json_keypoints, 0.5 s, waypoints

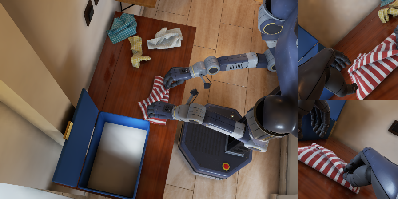R 414 -23 41, 44 32 -84, 84 19 51, 0, tips 14 39 124, 21 50 126, 3 49 125, -13 47 121, -28 49 110. L 426 131 77, 19 -3 -98, -97 14 -19, 52, tips 14 -13 124, 22 -80 126, 4 -80 125, -13 -79 121, -28 -82 109. Base. Camera 402 538 1233, 7 -37 -93, -97 -23 2
{"right": {"points": [361.3, -62.1, 141.3, 405.4, -25.1, 35.6, 422.2, -21.2, 45.8], "thumb": [14.1, 39.4, 124.2], "index": [20.9, 50.4, 125.7], "middle": [3.3, 48.7, 125.1], "ring": [-13.0, 46.9, 121.5], "little": [-27.8, 49.4, 109.5]}, "left": {"points": [403.2, 134.7, 194.5, 391.5, 135.9, 69.8, 461.1, 126.1, 83.7], "thumb": [14.5, -13.2, 123.9], "index": [22.0, -80.3, 126.0], "middle": [4.0, -79.5, 125.1], "ring": [-12.7, -79.4, 121.3], "little": [-28.0, -82.0, 109.5]}, "base": [0.0, 0.0, 0.000]}

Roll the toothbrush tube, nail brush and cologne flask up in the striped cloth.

{"right": {"points": [361.4, -62.1, 141.2, 405.6, -25.0, 35.5, 422.3, -21.1, 45.7], "thumb": [19.2, 70.0, 108.9], "index": [18.9, 31.3, 116.8], "middle": [4.8, 40.2, 120.5], "ring": [-13.0, 46.8, 121.5], "little": [-27.7, 49.4, 109.5]}, "left": {"points": [445.8, 133.1, 203.1, 413.2, 137.8, 82.4, 483.1, 126.6, 83.9], "thumb": [14.7, -13.3, 123.9], "index": [21.0, -79.3, 125.0], "middle": [4.0, -79.6, 125.1], "ring": [-11.9, -78.7, 121.6], "little": [-27.9, -82.2, 109.5]}, "base": [-0.1, 0.0, 0.000]}
